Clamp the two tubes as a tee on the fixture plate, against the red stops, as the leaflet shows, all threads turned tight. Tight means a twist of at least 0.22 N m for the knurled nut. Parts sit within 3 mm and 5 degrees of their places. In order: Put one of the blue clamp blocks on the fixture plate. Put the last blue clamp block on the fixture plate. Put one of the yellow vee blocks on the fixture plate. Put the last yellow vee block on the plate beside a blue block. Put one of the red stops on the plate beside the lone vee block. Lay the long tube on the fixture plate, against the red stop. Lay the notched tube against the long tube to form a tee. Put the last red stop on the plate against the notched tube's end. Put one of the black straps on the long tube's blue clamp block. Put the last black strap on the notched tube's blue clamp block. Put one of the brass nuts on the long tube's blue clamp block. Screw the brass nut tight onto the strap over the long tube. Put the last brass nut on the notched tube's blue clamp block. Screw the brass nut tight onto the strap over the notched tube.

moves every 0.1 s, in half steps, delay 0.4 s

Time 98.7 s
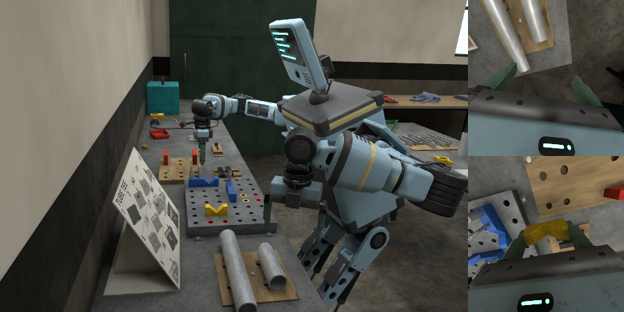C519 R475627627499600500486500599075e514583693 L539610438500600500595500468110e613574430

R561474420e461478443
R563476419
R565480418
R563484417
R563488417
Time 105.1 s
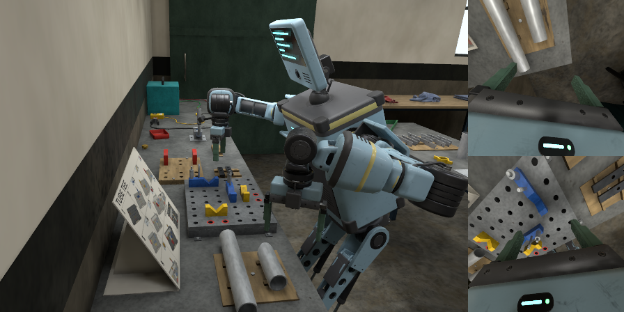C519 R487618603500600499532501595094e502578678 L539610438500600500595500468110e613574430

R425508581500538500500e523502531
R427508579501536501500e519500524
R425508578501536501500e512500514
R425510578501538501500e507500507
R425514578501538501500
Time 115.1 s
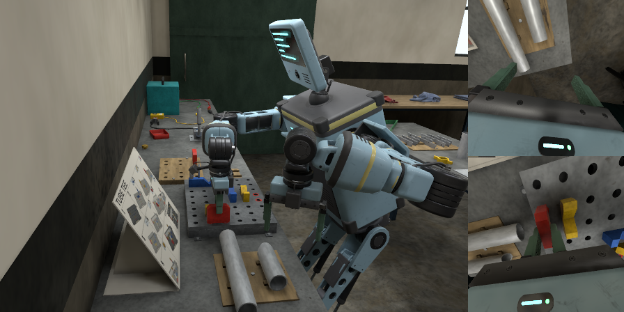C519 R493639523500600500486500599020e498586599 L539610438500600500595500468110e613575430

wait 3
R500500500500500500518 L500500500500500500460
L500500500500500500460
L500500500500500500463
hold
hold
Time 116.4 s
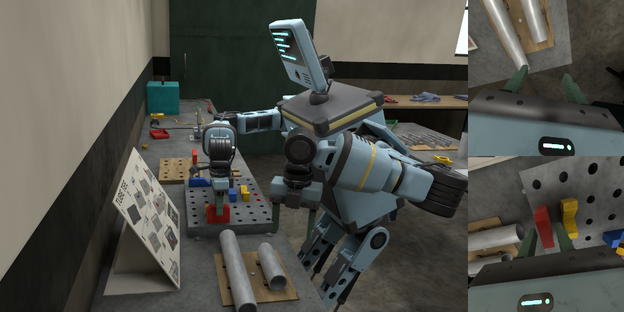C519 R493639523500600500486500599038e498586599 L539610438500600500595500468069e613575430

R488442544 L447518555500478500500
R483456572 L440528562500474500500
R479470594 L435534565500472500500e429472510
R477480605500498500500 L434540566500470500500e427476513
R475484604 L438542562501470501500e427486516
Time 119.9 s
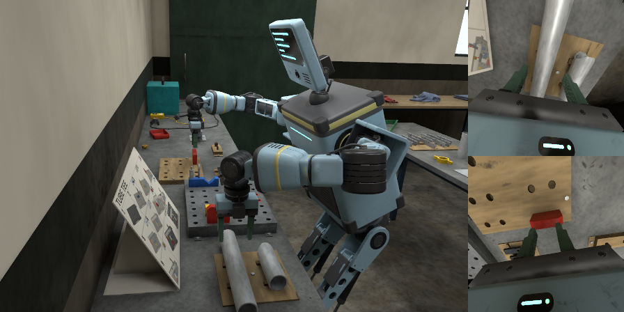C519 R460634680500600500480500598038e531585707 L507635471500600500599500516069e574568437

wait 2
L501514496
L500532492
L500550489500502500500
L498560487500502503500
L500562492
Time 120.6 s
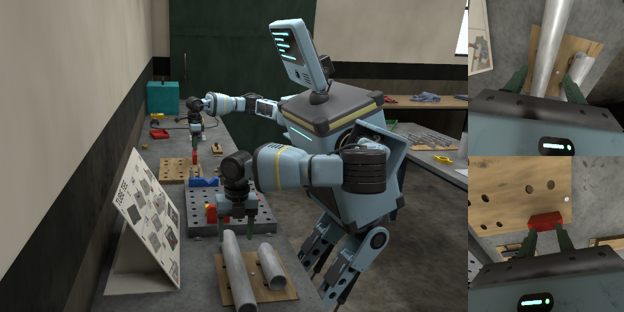C519 R460636680500600500480500598038e532585707 L507635471500600500599500516069e574568437

L500554497e489514503
L500542500
L500528500
L500516500
hold
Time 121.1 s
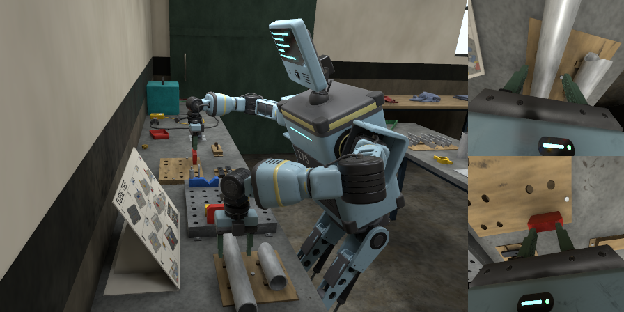C519 R460636680499600500480500598038e532585707 L507649469500600500599500515069e573574437

hold
hold
L500500500500500500460
L500500500500500500460
L500500500500500500460
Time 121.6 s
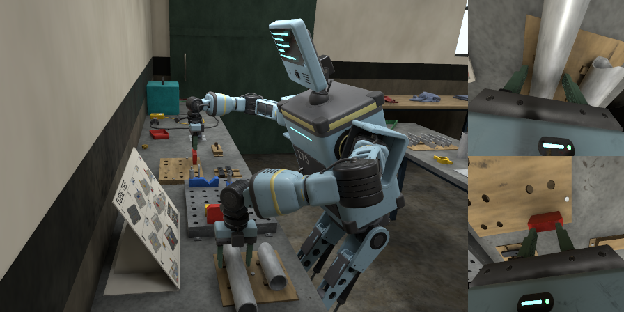C519 R460636680499600500480500598038e532585707 L507655469499600500599501515069e572575437

L500500500500500500460
L500500500500500500490
L500500500500500500490
L500490500500500500490
L500472500
L499444499
L500418500
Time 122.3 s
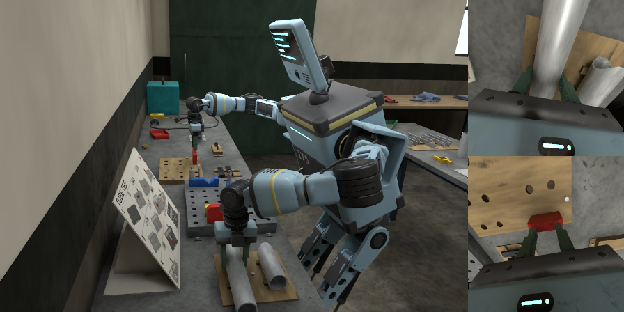C519 R460636680499600500480500598038e532585707 L507655469499600500599501515051e572575437

L499402504
L496398513e503458506
L492410534e488456516
Re500496500 L484430568499500499500e465456528
L482456594
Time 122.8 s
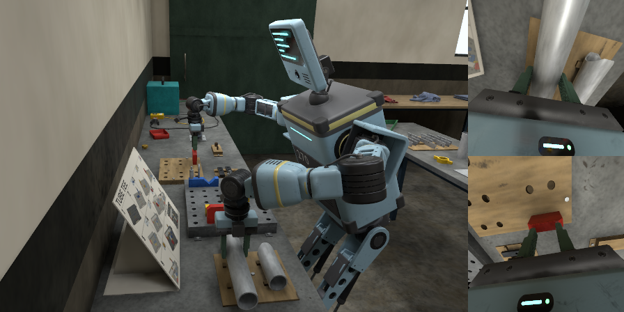C519 R459636680499600500480500598038e532585707 L507642469499600500599501515051e575570437

L477458605
L478474607
L478478607
L478480607e438472559
L478482607e439470566
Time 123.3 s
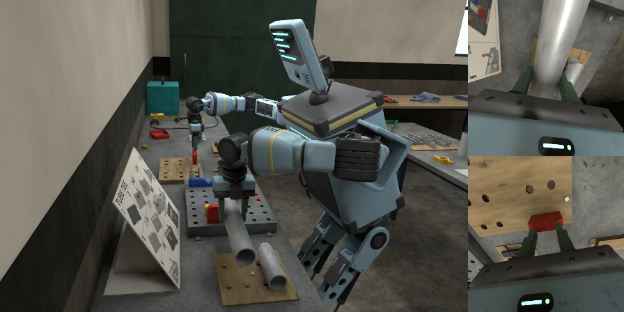C519 R459636680499600500480500598038e532584707 L504623482500600500599500516051e569561442

L478484607
L477486608500500500500
L477490608
L477492608
L478494607e452492587
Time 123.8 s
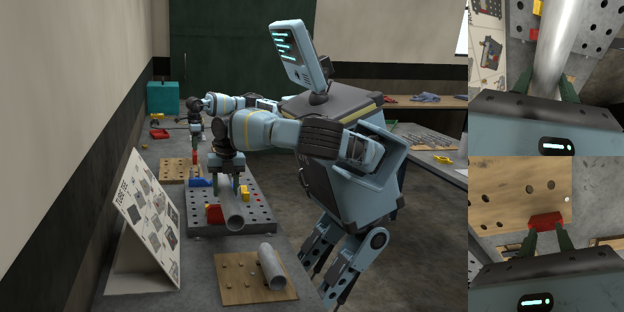C519 R460636680500600500480500598038e532584707 L497617514500600500599500516051e548553461

L480498608e457492594
L478502607500500500500
L478510609
L477516605
L479528599
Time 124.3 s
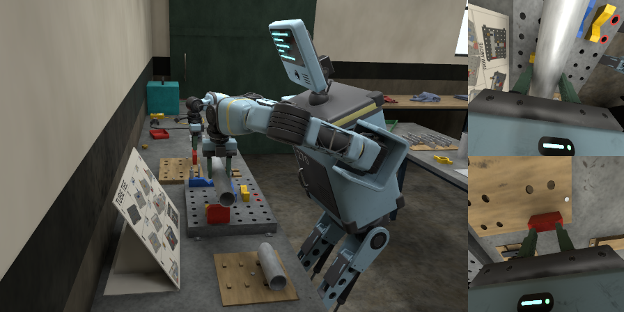C519 R459636680499600500480500598038e532584707 L491616543500600500599500516051e535552484

L485542577
L491558544
L496558516
L499548501
L500532497
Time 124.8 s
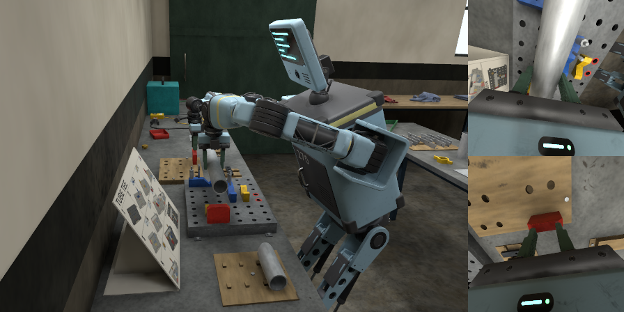C519 R459636680500600500480500598038e532584707 L486621571501600500599499516051e527558509

L500518500
L500508500
hold
hold
hold
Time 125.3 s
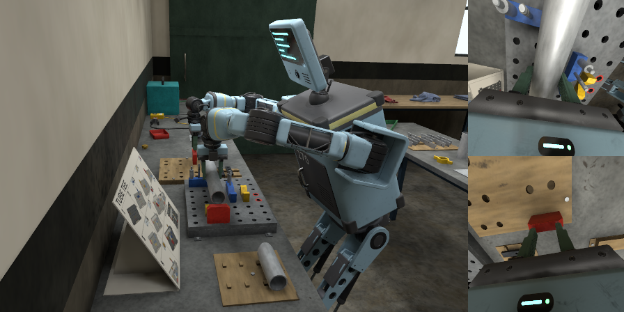C519 R459636680500600500480500598038e532584707 L485633575500600500599500516051e525564511

L501500499
L501502496
L501506493
L500506492499500501500
L500506492
L500504492
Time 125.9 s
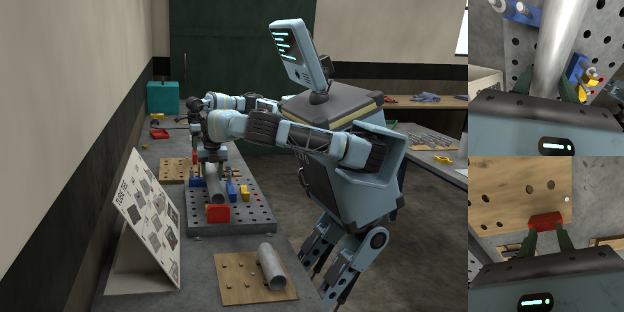C519 R460636680500600500480500598038e532584707 L485635575500600500599500516051e525565511

L501506493
L501506493
L500506494
L498506493499500501500e501494499
L501504493
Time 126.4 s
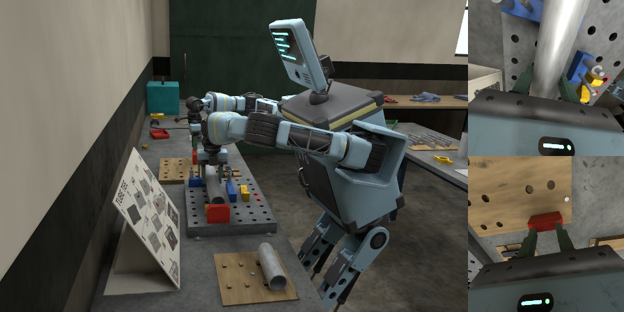C519 R460636680500600500480500598038e532584707 L485637573500600500599500516051e525566509

L501498493
L501496493
L501498493
L501498493
L501498493
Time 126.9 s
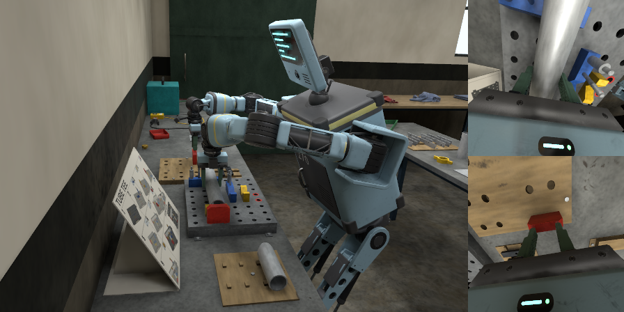C519 R459636680500600500480500598038e532584707 L485639571499600500599501516051e525565508

L500498500
hold
hold
hold
hold
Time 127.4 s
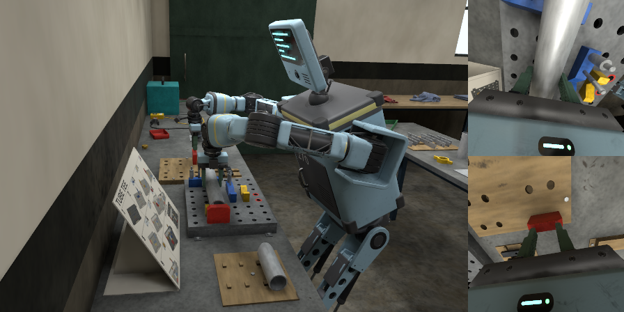C519 R460636680500600500480500598038e532584707 L485639570499600500599501515051e525565507

hold
L500500500
L499502501
L500504503
L500504500
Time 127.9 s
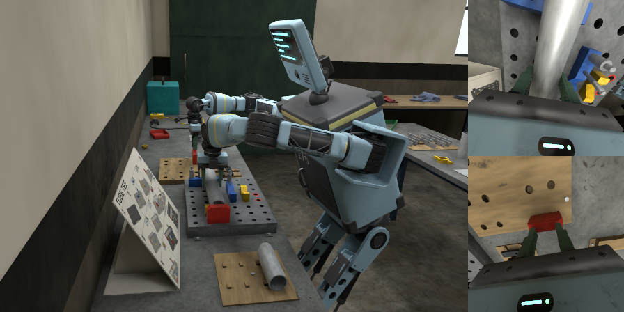C519 R460636680500600500480500598038e532584707 L485639570499600500599501516051e525565507

hold
L501504499
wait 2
L501506499
L500508500
L501510499
L500498500
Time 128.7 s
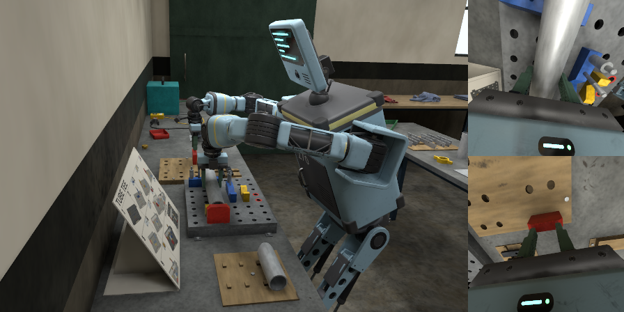C519 R460636680499600500480500598038e532584707 L485640571499600500599501516051e525566508

hold
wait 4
L500500500500500500519
hold
hold
hold
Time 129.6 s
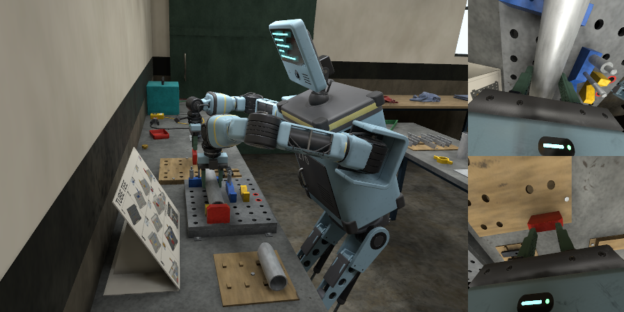C519 R460636680499600500480500598038e532584707 L485640571499600500599501516051e525566508

hold
L501484499
L501462499
L507444487
L513438469
L526450441
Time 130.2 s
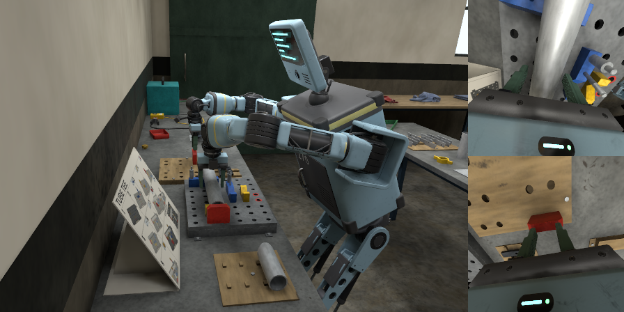C519 R460636680500600500480500598038e532584707 L485640571499600500599501516070e525565507

L538470417
L545486401
L545492399e540482403
L546498400e548482407
L546500400
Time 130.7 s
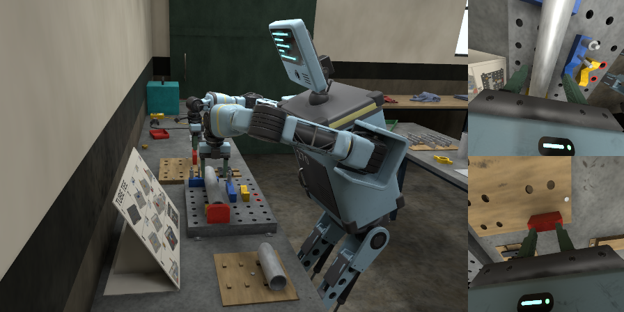C519 R460636680500600500480500598038e532584707 L489626562499600500599501516070e529557494

L546504400
L545506399
L546508397500498497500
L545508401e572506425
L546508403499500499500
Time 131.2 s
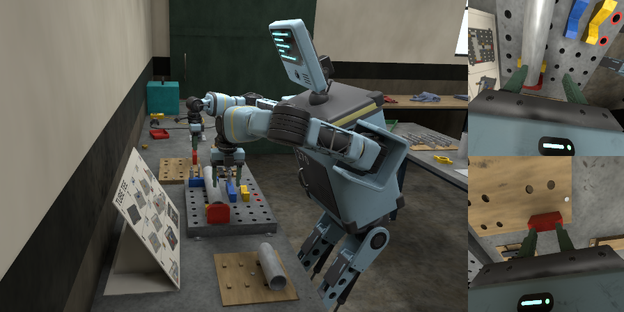C519 R460636680500600500480500598038e532584707 L501625535498600500599502515070e542554468

L545510404
L543512403
L545514401
L545516401e592530450
L545518401e595528458
